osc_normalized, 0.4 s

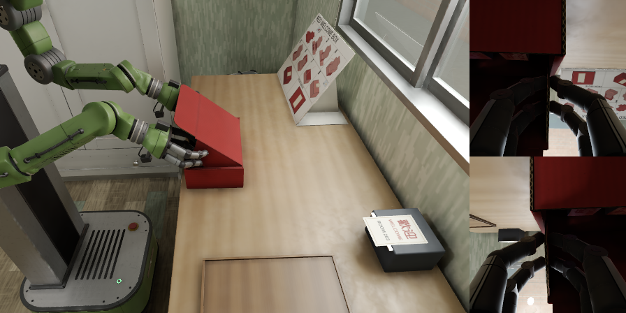R 494 -108 116, 88 0 -47, 1 100 1, 2, tips 19 -10 147, 18 8 146, -18 10 146, -18 -9 147. L 497 114 114, 88 0 -47, 0 100 0, 0, tips 19 7 146, 18 -6 146, -18 -6 146, -18 7 146. Base. Camera 563 -742 646, 3 76 -65, 100 -4 0

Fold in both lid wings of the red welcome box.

[-0.208, -0.029, 0.109, -0.008, 0.124, -0.012, 0.39, 0.000, -0.136, -0.003, 0.000, 0.121, 0.010, 0.000, 0.117, 0.010, 0.000, -0.154, -0.003, 0.002, 0.000, -0.002, 0.000, 0.000, 0.000, 1.00, 0.000, 0.000, 0.000, 0.000, 0.000, 0.000, 0.000, 0.000, 0.000, 0.000, 0.000, 0.000, 0.000, 0.000, 0.000]
